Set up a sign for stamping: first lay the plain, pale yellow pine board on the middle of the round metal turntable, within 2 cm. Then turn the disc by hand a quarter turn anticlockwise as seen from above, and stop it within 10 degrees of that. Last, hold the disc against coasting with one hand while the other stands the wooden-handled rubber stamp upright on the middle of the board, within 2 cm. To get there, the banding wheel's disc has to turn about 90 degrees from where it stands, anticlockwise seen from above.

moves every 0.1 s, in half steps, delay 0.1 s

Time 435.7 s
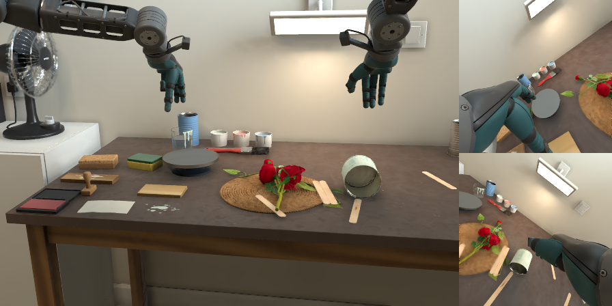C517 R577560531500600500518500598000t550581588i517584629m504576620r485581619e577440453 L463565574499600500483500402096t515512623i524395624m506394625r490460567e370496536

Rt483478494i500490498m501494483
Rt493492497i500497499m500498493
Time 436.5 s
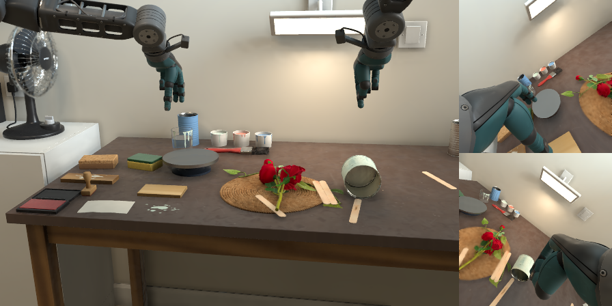C517 R573558536500600504510496599000t523543583i517546624m506543575r490540566e577441452 L463564574499600500483500402092t515507624i524402626m506399625r490460567e370496536

R438466560513468501500t499501498i500502501 L486482501t500498500i500501500m500502500r500500499
R446470553513472501500i500502501 L486480501t500491501i500505500m500506500r500500498
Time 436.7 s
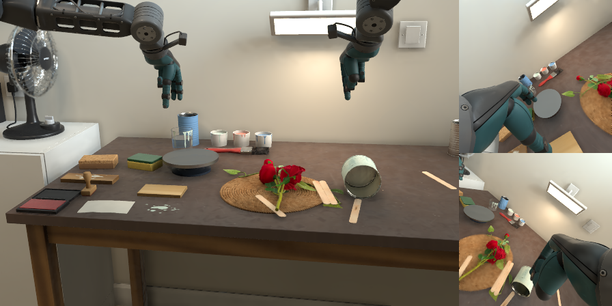C517 R566554542499600508498492600000t522543582i518545624m506543575r490540566e577443452 L461562574499600500483500402087t515503625i524403626m506400625r490460566e368496536

R456476544510478501500 L487482499t500505499i500498499m501500499r500500501
R464480535507482501500 L487484499
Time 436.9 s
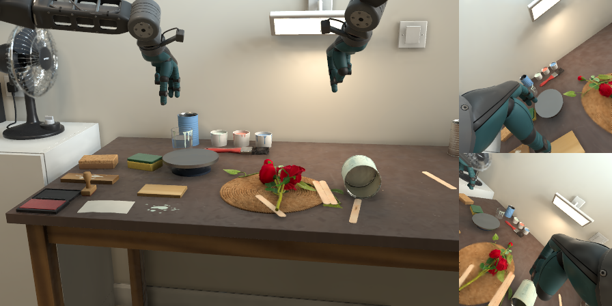C517 R560551548498599513488487598000t521543581i518547624m506543575r490540566e577445453 L460560574500600500483500401081t515500625i524405626m506403626r490460565e366495537

R468480533507484501500 L489484501500502500500
R471482530507484501500 L490486502m500499500
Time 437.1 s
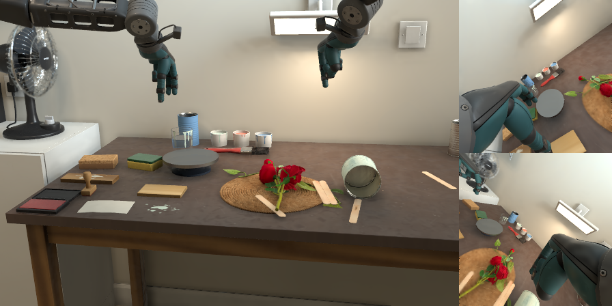C517 R556549552497599515481485597000t521544580i518547624m506543575r490540566e577446455 L458558574500600500483500401084t515502625i524404625m506403625r490460566e364495537

R475486526506486502500 L492488501
R480488523506488502500e500498518 L493488499
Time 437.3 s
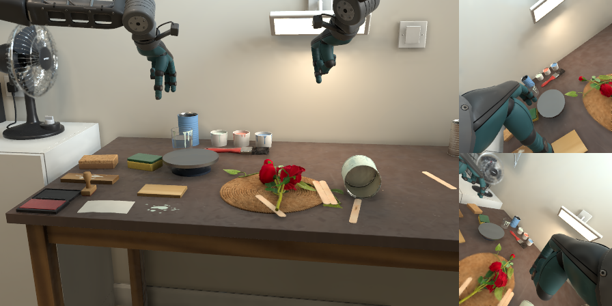C517 R552547555496598517476482595000t521544580i518547624m506543575r490540566e577446457 L457557574500600500482500402087t515504625i524403625m507402625r490460566e363494537

R482488521504488501500e498502514 L494490500
R479488521503488503500e498510509 L492490501e492492503
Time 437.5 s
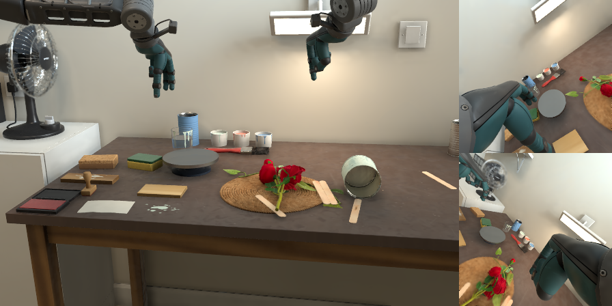C517 R550546558494598519472480594000t521544580i518547624m506543575r490540566e577446459 L457555574500600500482500402087t515504625i524403625m507402625r490460566e362494537

R477488520503488503500e496516505 L492490501e492490503
R475486526505484504500e494526500 L490488499e490492502
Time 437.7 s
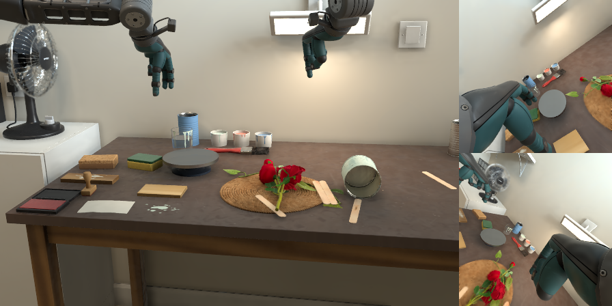C517 R548544560494598521468478592000t521544580i518547624m506543575r490540566e577446460 L456554574500600500482500402087t515504625i524403625m507402625r490460566e361494538

R460478540508474507500 L486482498501500498500e483492501
R438466560512464508500 L482472500
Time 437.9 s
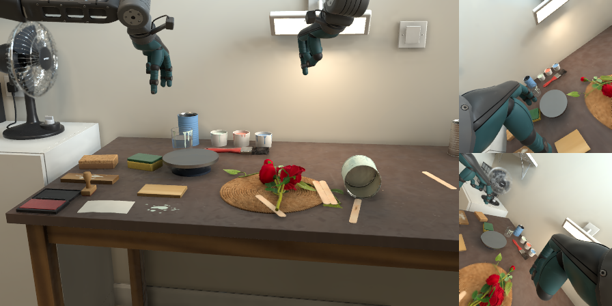C517 R545543563492597521464478591000t521544580i518547624m506543575r490540566e576449461 L455552574500600500482500402087t515504625i524403625m507402625r490460566e359492538

R420458577515458510500 L476470503
R426458573515462510500 L477470502
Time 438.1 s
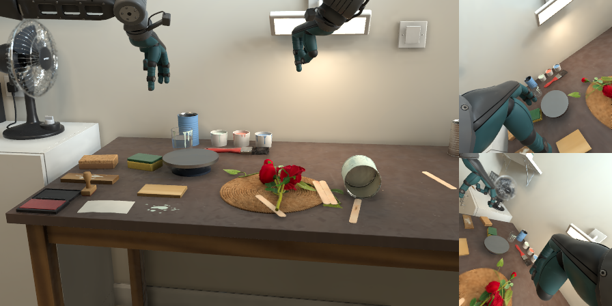C517 R537538570485596525452471583000t521544580i518547624m506543575r490540566e575457464 L452549575500600501482501402087t515504625i524403625m507402625r490460566e356491539

R434462567513466509500 L480474499
R434464567511466509500 L484476500500502500500
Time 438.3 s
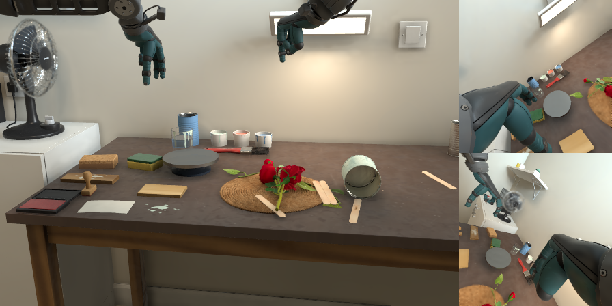C517 R532535576481595526445467577000t521544580i518547624m506543575r490540566e574460467 L450547575500600501482501402087t515504625i524403625m507402625r490460566e355491539

R434464567511466509500 L487480502
R439466561511468509500e467540569 L489484501
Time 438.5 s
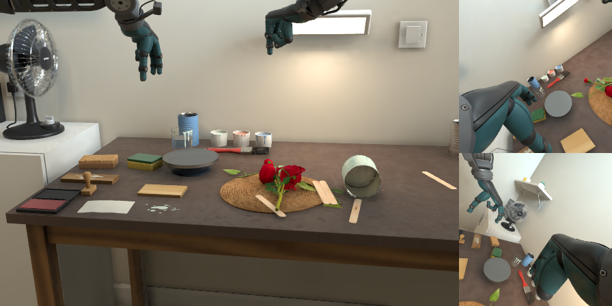C517 R523531584472592527435461565000t521544580i518547624m506543575r490540566e569469476 L448544575500600501481501402087t515504625i524403625m507402625r490460566e352489539

R454476547506476508500 L493490499
R468482533503484505500 L494494500
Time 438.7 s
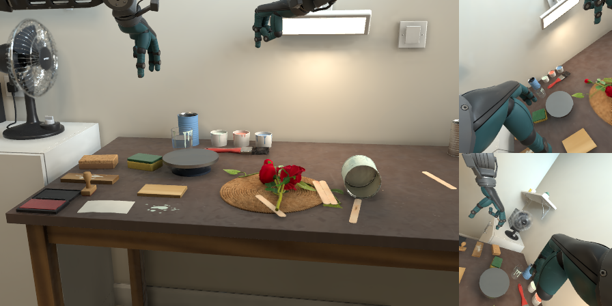C517 R517528589468591527431458558000t521544580i518547624m506543575r490540566e567471480 L448543575500600501481501402087t515504625i524403625m507402625r490460566e351489539

R484492515
R496498505502498501500
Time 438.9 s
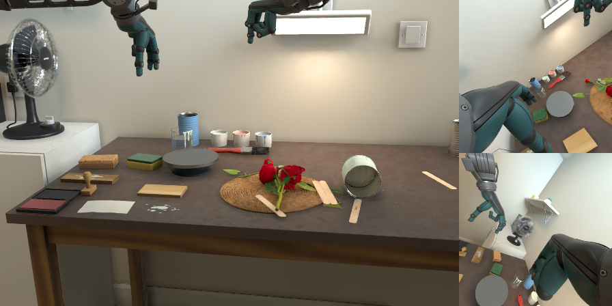C517 R513525593463589526428455552000t521544580i518547624m506543575r490540566e564473485 L447542575500600501481501402087t515504625i524403625m507402625r490460566e351489539

hold
hold
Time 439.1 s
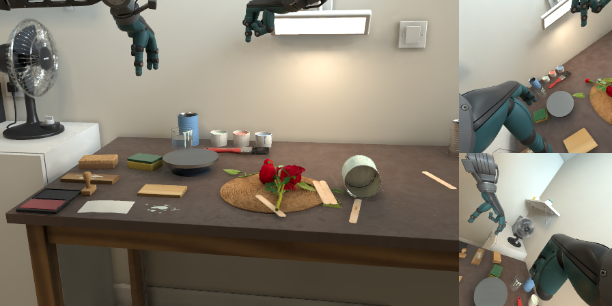C517 R513525594463589527428455552000t521544580i518547624m506543575r490540566e564473485 L447542575500600501481501402087t515504625i524403625m507402625r490460566e351489539

hold
R500506500e502504501 L500506500e500504503
